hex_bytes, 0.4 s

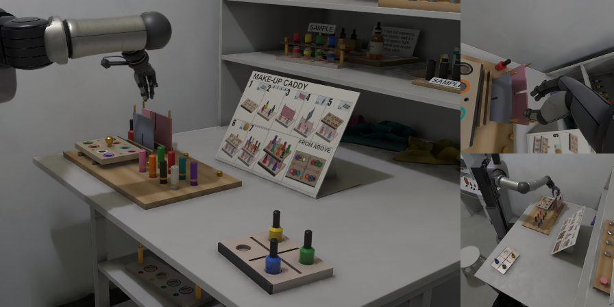R -245 372 1773, 18 98 -4, 18 1 98, 26, tips 12 20 104, 20 59 106, 6 59 106, -8 34 55. Base. Camera 1327, 1 30 96, 100 -2 0

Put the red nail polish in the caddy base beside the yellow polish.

AD0B948A477F7BE591AEA800800800800800800800800800800800800800800800
